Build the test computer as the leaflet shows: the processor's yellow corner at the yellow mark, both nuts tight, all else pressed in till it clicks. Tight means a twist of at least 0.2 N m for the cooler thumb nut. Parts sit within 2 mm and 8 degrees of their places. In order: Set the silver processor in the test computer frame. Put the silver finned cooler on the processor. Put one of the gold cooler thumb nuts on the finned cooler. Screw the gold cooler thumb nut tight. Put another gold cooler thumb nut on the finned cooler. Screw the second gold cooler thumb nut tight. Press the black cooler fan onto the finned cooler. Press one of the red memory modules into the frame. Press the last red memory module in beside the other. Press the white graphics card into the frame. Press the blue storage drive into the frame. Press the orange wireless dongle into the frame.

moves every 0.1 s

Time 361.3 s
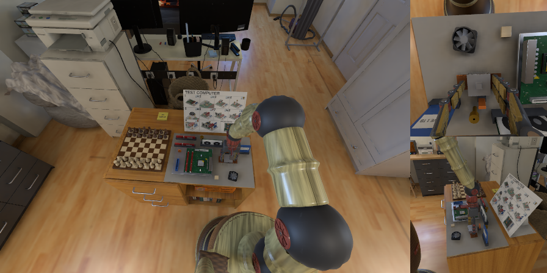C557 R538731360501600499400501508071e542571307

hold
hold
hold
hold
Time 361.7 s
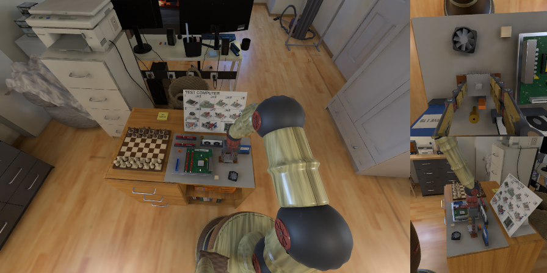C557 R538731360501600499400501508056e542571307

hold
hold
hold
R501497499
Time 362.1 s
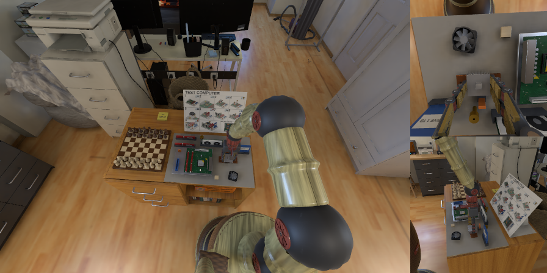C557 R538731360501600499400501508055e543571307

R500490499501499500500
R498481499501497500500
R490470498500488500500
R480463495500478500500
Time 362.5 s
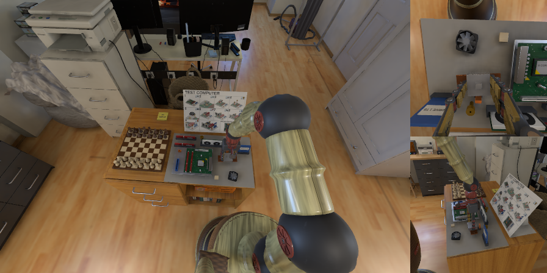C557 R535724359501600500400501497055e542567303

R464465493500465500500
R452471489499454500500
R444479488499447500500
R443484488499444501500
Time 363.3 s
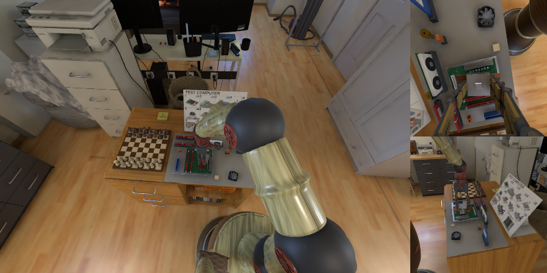C557 R498714352502600500480500402055e524560294

R485512496500480501500
R494511498500490501500
R499505499
R501500499
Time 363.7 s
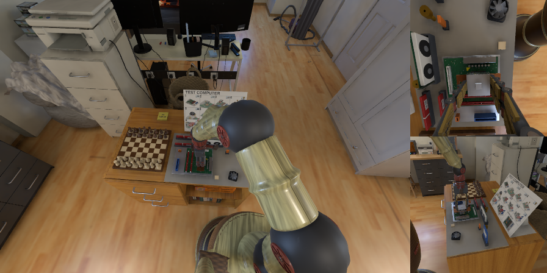C557 R495718352501600500494500400055e521564296

hold
hold
R500499499
hold
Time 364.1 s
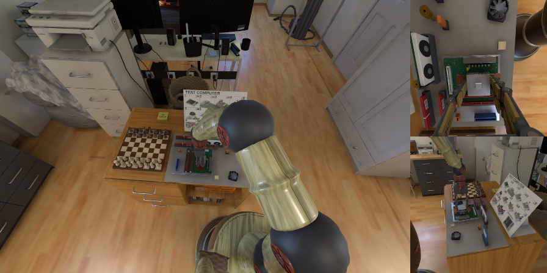C557 R495719352501600500493500400055e521564296

R501500499
R501500499
R501502499
R501503499
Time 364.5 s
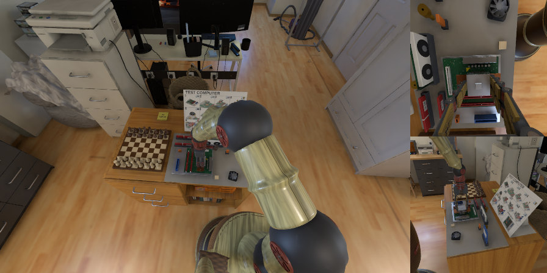C557 R495720352501600500493500400055e520565297

R501504499
R500504499
R500504499
R501504499
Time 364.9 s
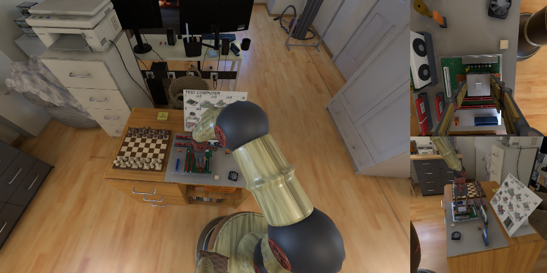C557 R495723352501600500493500400055e520566298

R501504499
R501503499
R501502498
hold
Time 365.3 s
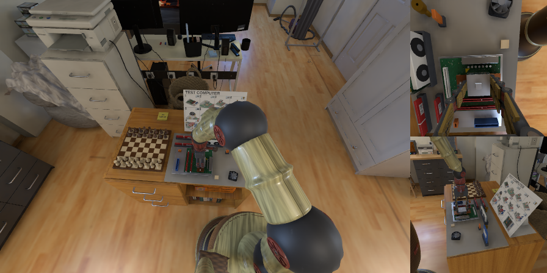C557 R494724353501600500493500400055e519567299

hold
R501503498500500500510
R501503498500500500509
hold
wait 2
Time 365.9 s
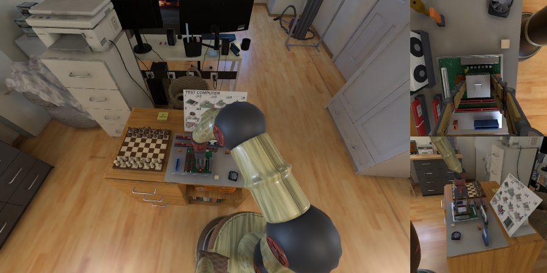C557 R495725352501600500493500400064e519568299

hold
R501493498
R501487499
R500480501
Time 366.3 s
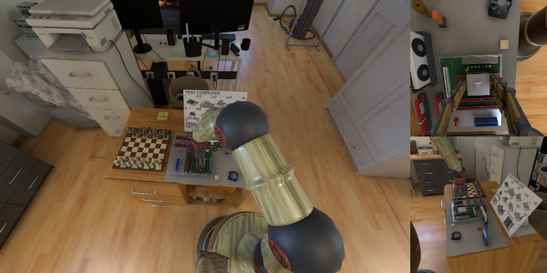C557 R495722352501600500493500400064e520567298

R501477502500498500500
R501476510500494500474
R501476523500487500500
R501477538500478500500
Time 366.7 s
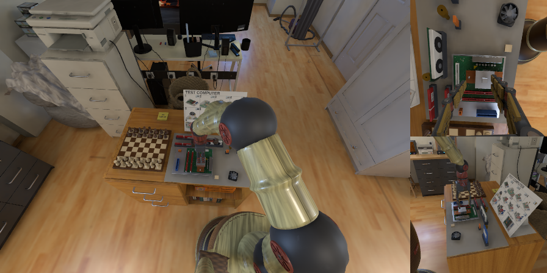C557 R495713359500600500506500400064e522563297

R501480549499469500500
R501482557500461500500
R501485560501454500500
R502490557501449500500
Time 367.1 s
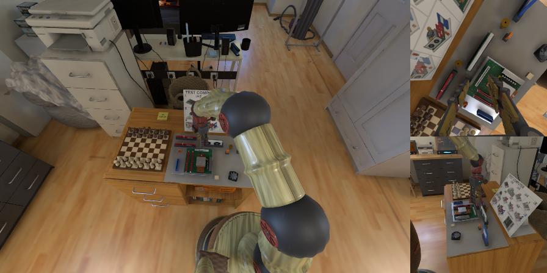C557 R495707382501600499560499420045e523567306

R502498551501448500500
R502511541501451500500
R501522530501457501500
R501529518501465501500
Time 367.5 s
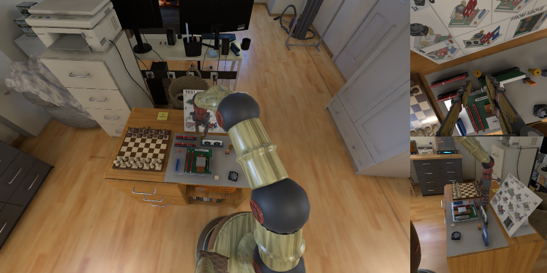C557 R496713397500600498596499473038e522578317

R501529509501474501500
R501524502502483500500
R501517499502491500500
R500509498
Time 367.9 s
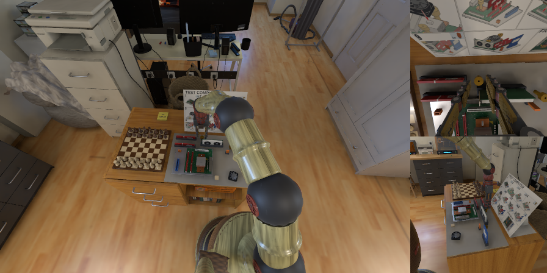C557 R496723399501600500600499494038e521585321

hold
R501499499
R501498499500500500500
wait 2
R501501499
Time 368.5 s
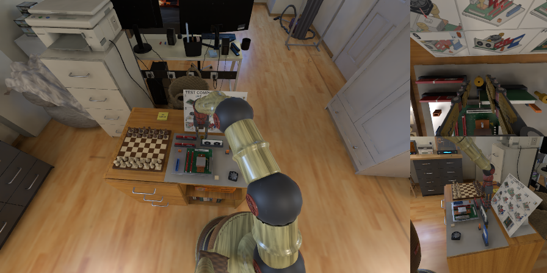C557 R496723399501600500600499494038e521586322

R501504500
R501508500
R501508500
R501506499
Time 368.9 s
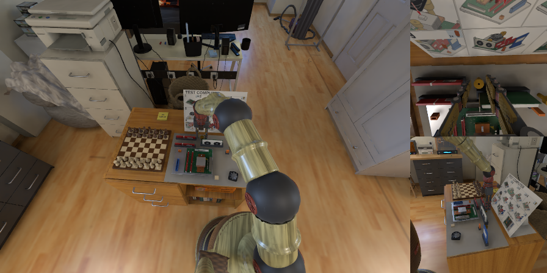C557 R496727399501600500600499494038e521588323

R501502499500501501477
R501500498
hold
hold
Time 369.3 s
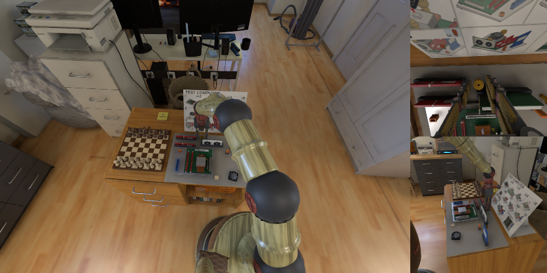C557 R496728399500600499600500493036e521589323

hold
hold
hold
hold
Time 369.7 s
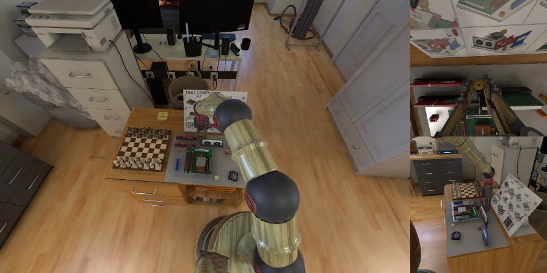C557 R496728399500600499600500494024e521589323

R500497499
R500491499
R500483499
R501470498501499500500
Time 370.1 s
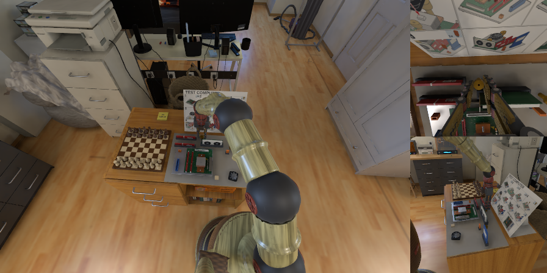C557 R496725399500600499600500493024e521587322

R501459495500498500500
R501450490500497500500
R500448483500496500500
R500455474500494499500
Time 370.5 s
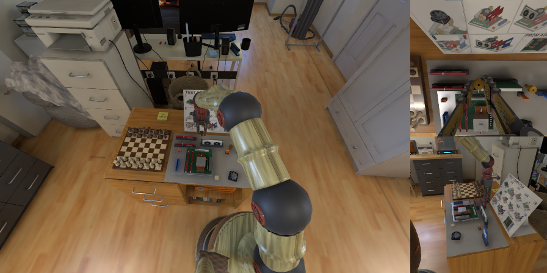C557 R496708396500600501600500497024e523575314

R500466465499493499500
R499481454498492500500
R499492445499491500500
R499502439499490500500
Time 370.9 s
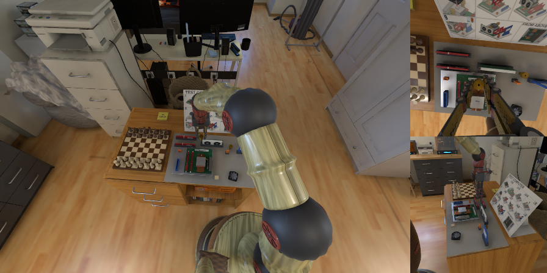C557 R495699379500600501600500508024e524562302

R499508438499490500500
R499513440499491500500
R499517443499493500500
R500517449499494500500
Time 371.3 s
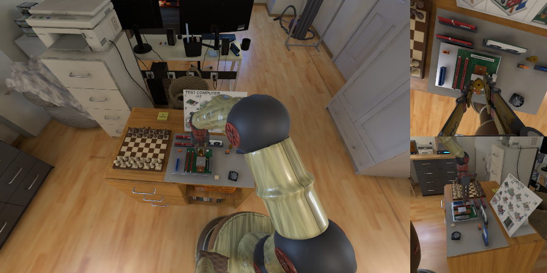C557 R494704356500600501598500521024e524557291

R500517455499495500500
R500516465499496500500
R500515474499497500500
R501512485
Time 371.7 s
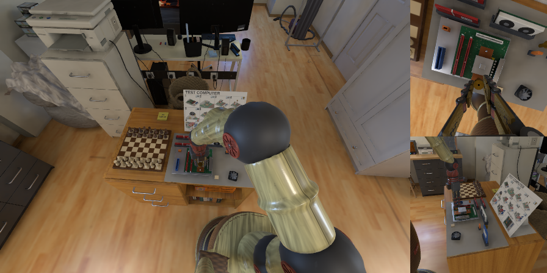C557 R494712341501600500596499527024e522557288

R501509493
R501504497
hold
hold
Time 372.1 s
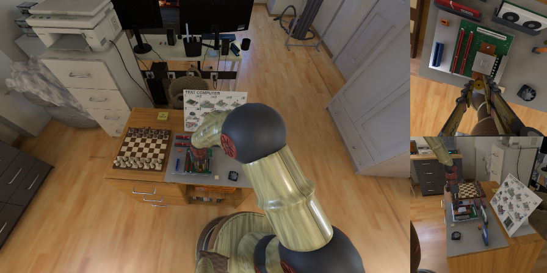C557 R494715340500600500596500527024e521558288

hold
R500500500
R499501501
R500502500
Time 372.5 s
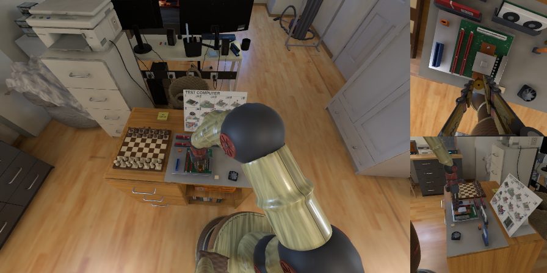C557 R494715340500600500596500527024e521558289

R500502500
R501503499
R501504499
R501506499
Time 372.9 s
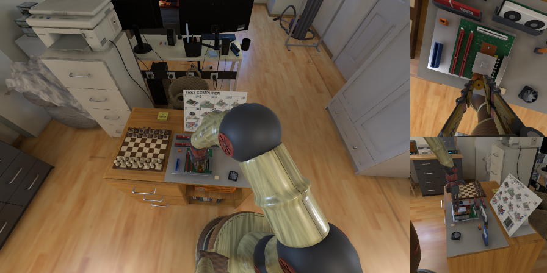C557 R494717340500600500596500527024e520560290

R501505499500503500500
R501502499501523500500
R501501499501545500500
R501500499501557501500
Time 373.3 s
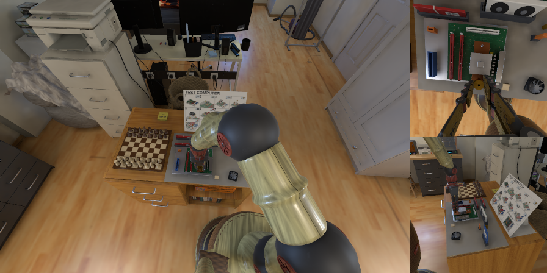C557 R494718340501600500600499497024e520560291

R501500499500559501500
R500500499500560500500
R500500499500560500500
R500500499500560500500
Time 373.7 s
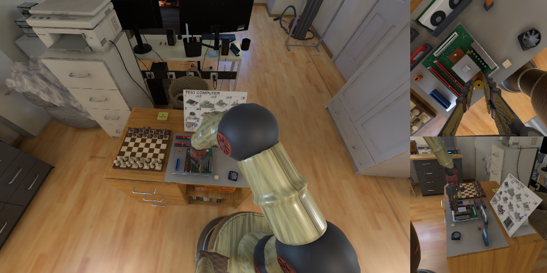C557 R494718340501600500565499424024e520560291

R500500499500560501500
R500500499501560501500
R500500499501560500500
R500500499500560500500
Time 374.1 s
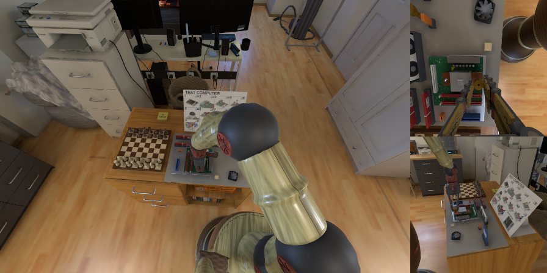C557 R494718340501600500488500401024e520560291

R500500499500560501500
R500500499501560501500
R500500500501560500500
R500500500500560500500
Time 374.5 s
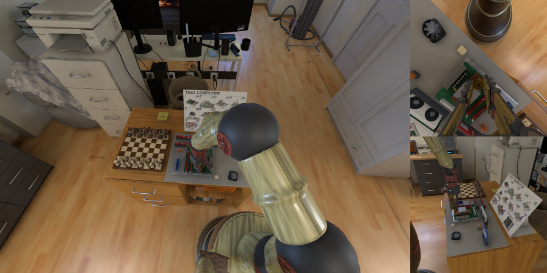C557 R494718340500600500418500442024e520560291

R500500500500560500500
R500500500501560500500
R500500500501560500500
R500500500501560500500
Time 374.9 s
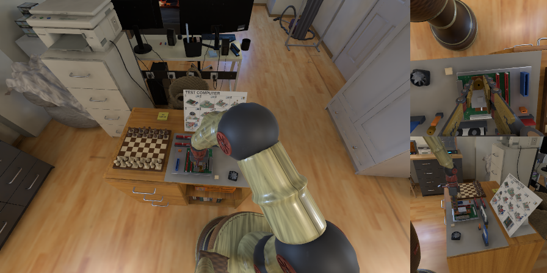C557 R494718340500600499402500522024e520560291

R500500500501560500500
R500500500501560500500
R501500500501560500500
R501500500501560500500
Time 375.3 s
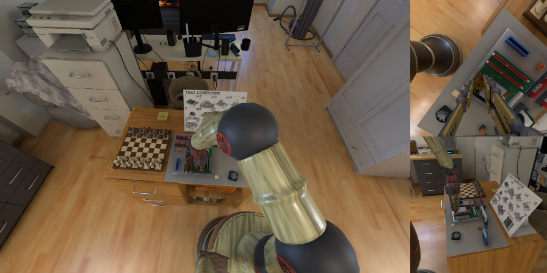C557 R494718340500600500451500587024e520560291

R501500500501560500500
R501500500500560500500
R501500500500560500500
R501500499501560500500
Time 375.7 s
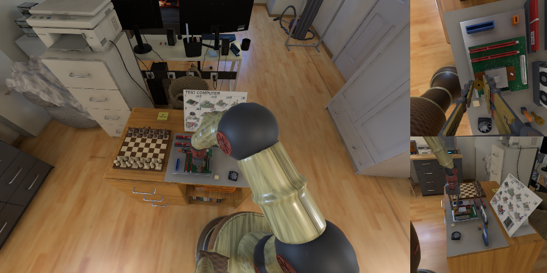C557 R494718340500600499532500595024e520560291

R501500499501556500500
R501500499500537500500
R501500499500516500500
hold
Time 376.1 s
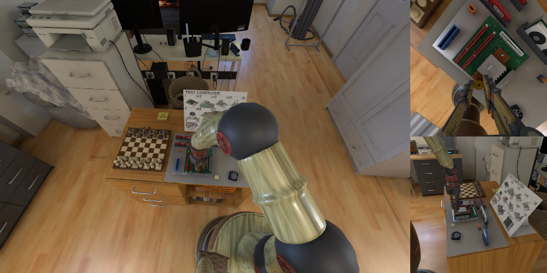C557 R494719340500600500576500566024e520560291

hold
R501500499500500500510
hold
hold
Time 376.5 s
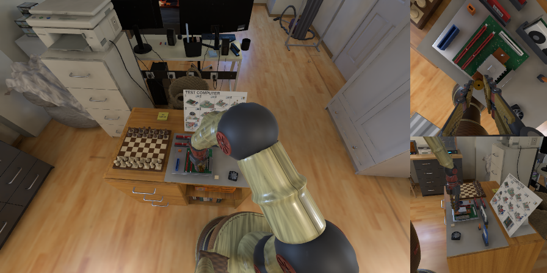C557 R494719340500600500576500565028e520560291

hold
hold
hold
R501498499500496500500
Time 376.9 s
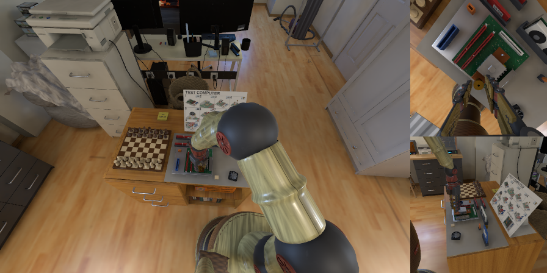C557 R494719340500600500576500566034e520560291

R500498499500477500500
R500498499500456500500
R501498498500444500500
R501498498500441500500
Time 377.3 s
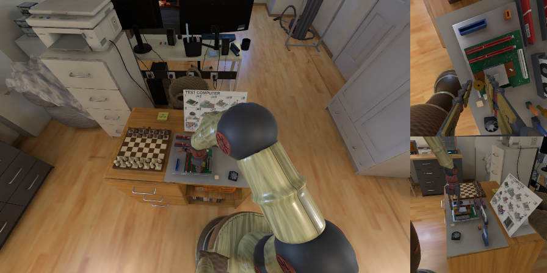C557 R494719340501600500524500597034e520560291

R501498499500440501500
R501498499500440501500
R502499499500441500500
R501499499500441500500
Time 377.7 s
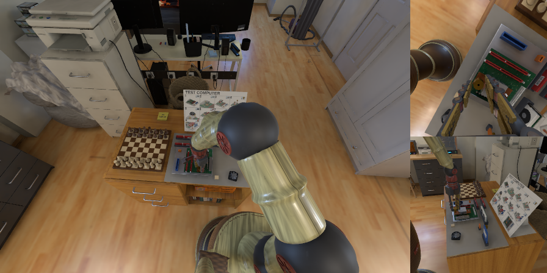C557 R494719340500600500444500583034e520560291

R501498499500441500500
R501498499500441500500
R501498499500441500500
R501498499500441500500
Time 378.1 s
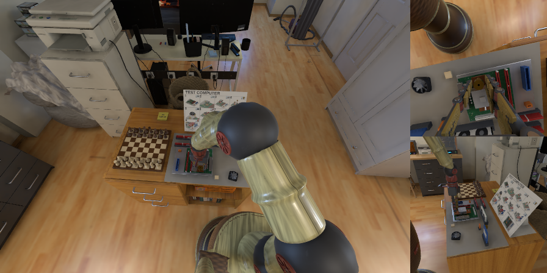C557 R494719340500600500401500514034e520560291

R501498499500441500500
R501498499500441500500
R501499499500440500500
R501498500500440500500
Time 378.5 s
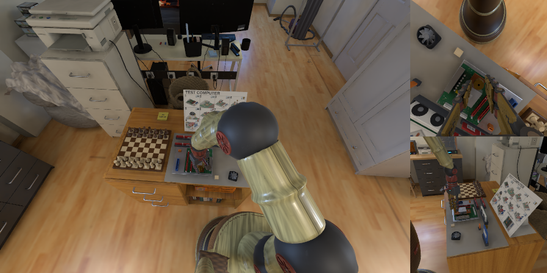C557 R494719340500600500423500436034e520560291

R501498500500441500500
R500498500500441500500
R500499499500441500500
R500498499500441500500
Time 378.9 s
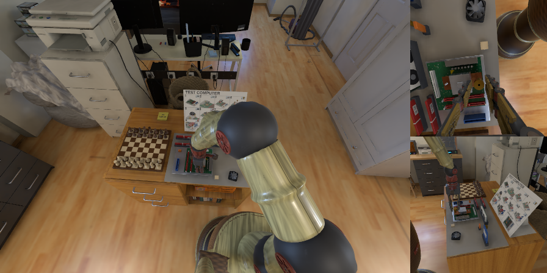C557 R494719340501600500496500400034e520560291

R500498499500441500500
R500498499500441501500
R501498499500441501500
R501498499500440500500
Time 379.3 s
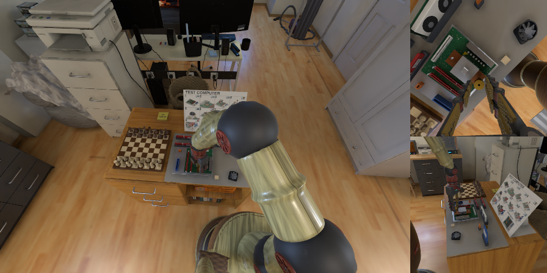C557 R494719340500600500571500430034e520560291

R501498499501440500500
R500498499500441500481
R500498498500441500500
R500498499500448500500
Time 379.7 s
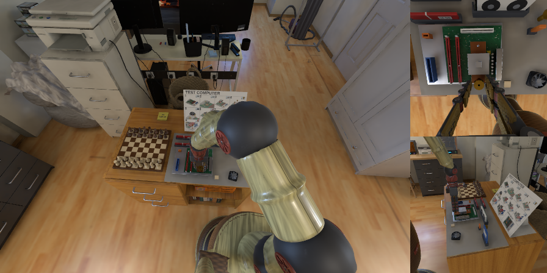C557 R494719340500600500600500506034e520560291

R501499499500487500500
R501498499500530500500
R501498499500554500500
R501498499501559500500
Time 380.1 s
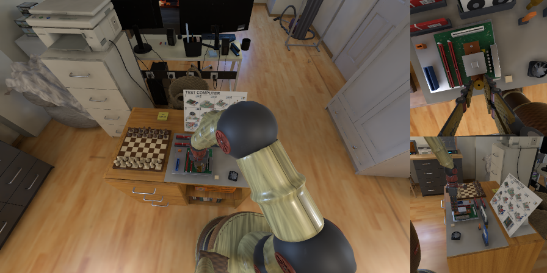C557 R494719340501600499594499467025e519560291

R501498499501560500500
R501498499500560500500
R501498499500560501500
R501498499500559501500
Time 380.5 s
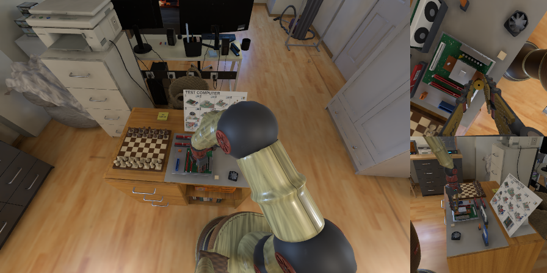C557 R494719340500600500538500408024e520560291

R500498499500559500500
R500498499500559500500
R500498499501559500500
R500498499501560500500
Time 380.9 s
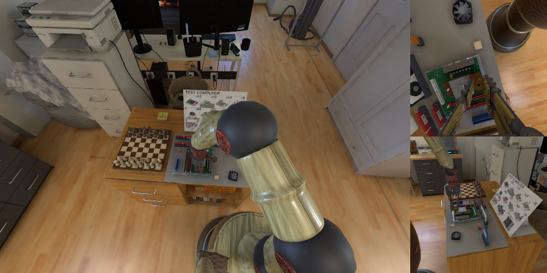C557 R494719340501600500458500409024e519560291

R500498499500560500500
R500498499501559501500
R500498499501559501500
R500498499501559500500
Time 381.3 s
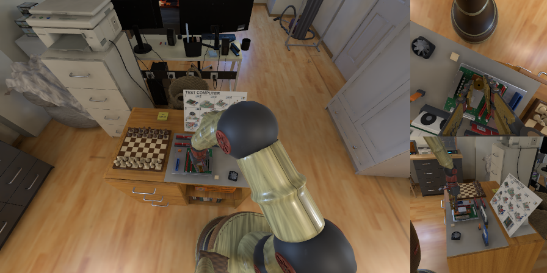C557 R494719340500600500404500471024e519560291

R500498500500560500500
R500498500500560500500
R500498500501559500500
R500498500501559500500
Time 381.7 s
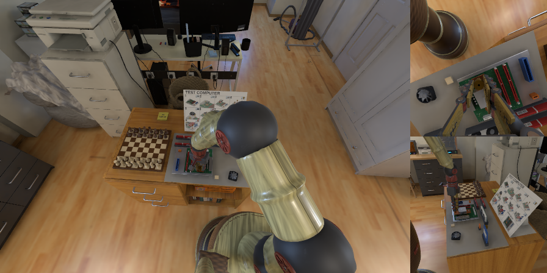C557 R494719340501600500414501551024e519560292

R500498500501559500500
R500498500501560500500
R500498500501560500500
R500498500501559500500
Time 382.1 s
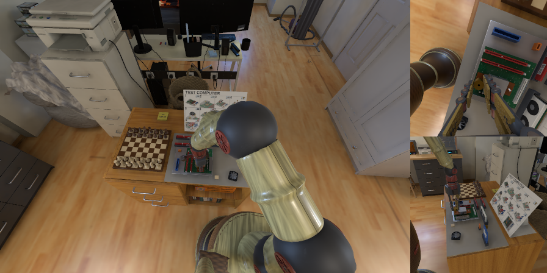C557 R494719340501600499481501598024e519560291

R501498500501559501500
R501498500501559500510
R501498500501559500500
R501498500501556500500
